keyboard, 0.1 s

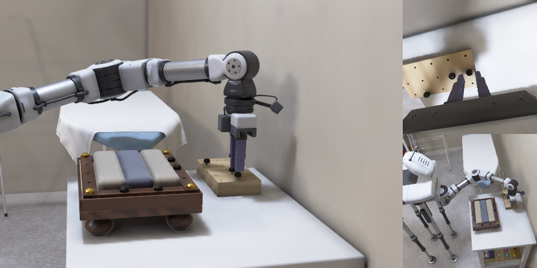R 89 311 1168, 0 100 0, 24 0 -97, 26. Base. Camera 384, 0 20 98, 100 -2 0

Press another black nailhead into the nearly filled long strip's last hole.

-
